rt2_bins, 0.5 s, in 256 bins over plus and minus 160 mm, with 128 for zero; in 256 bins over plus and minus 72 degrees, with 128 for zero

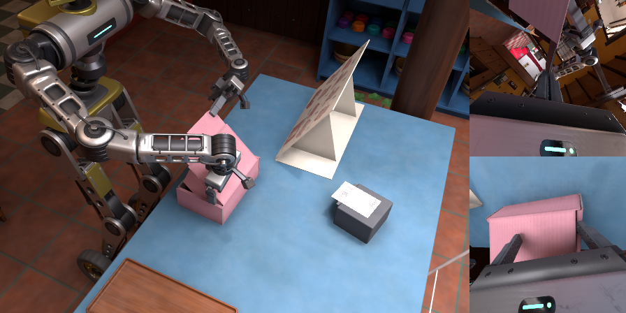R 548 -109 105, -16 29 -94, -4 -96 -29, 109. L 434 38 206, 7 -99 -10, 67 -3 75, 2. Base. Camera 942 -834 1023, -32 64 -70, 89 46 1

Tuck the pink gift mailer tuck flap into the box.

0 128 128 128 128 128 128 0 119 128 108 126 74 129 255 128 128 128
